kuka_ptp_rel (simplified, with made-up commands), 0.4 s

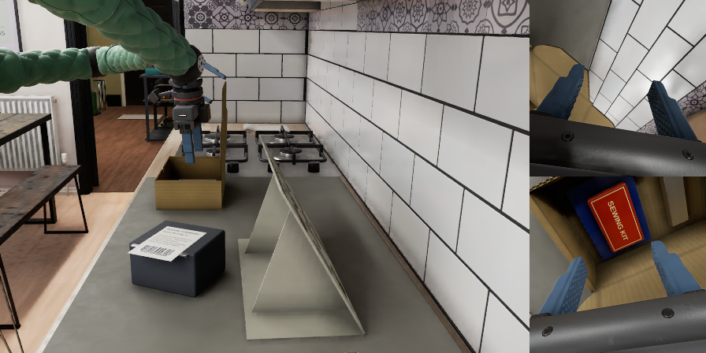R joints 119 29 -119 110 -72 61 -98, 721 -16 132, 7 12 -99, 17 98 13, 68. L joints 90 70 -82 129 49 -47 -18, 759 258 252, 82 -36 -44, 51 15 84, 68. Torso joints 655. Base. Camera 826 -1185 414, 5 96 -28, 100 -5 1

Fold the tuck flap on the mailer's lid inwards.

R: PTP_REL {A1 2.02, A2 5.82, A3 -1.35, A4 4.40, A5 -5.45, A6 -9.31, A7 12.78}
L: PTP_REL {A1 2.22, A2 -5.52, A3 -0.71, A4 0.99, A5 -2.20, A6 -4.74, A7 5.23}
SET_torso({t1 -1.0})
